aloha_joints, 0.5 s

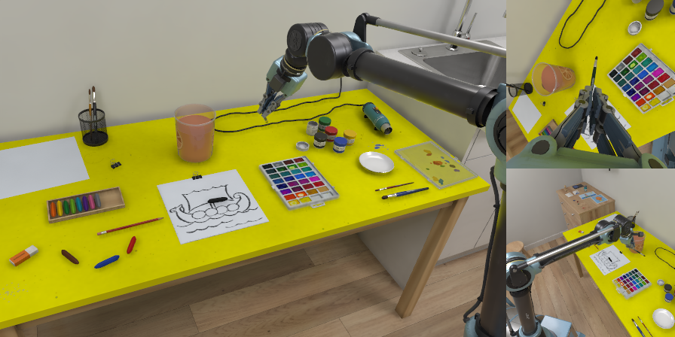R joints -54 15 98 4 66 67, 698 637 251, 17 37 -91, -21 -89 -40, 4. Camera -344 322 861, 76 25 -61, 36 -93 8
[-0.944, 0.269, 1.709, 0.074, 1.148, 1.171, 0.03]

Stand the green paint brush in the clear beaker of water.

[-0.973, 0.454, 1.524, 0.213, 1.199, 1.504, 0.00]
